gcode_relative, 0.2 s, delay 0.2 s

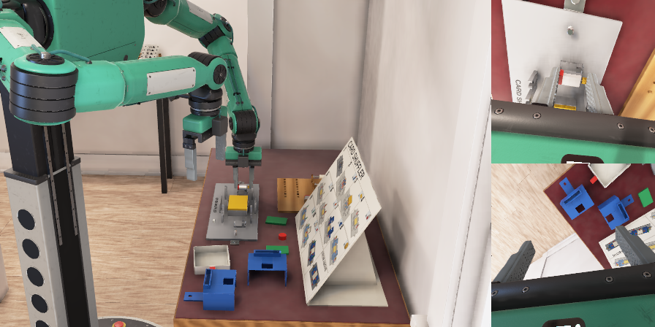R 489 -107 352, 0 0 -100, 0 100 0, 110. L 311 404 42, 0 -1 -100, 90 43 0, 36. Base. Camera 1129 -1153 902, -42 81 -41, 89 46 0

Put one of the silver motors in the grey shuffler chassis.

T2 G91 G1 X0.2 Y-0.1 Z-1.9 A0.0 B0.0 C0.0 S0.2
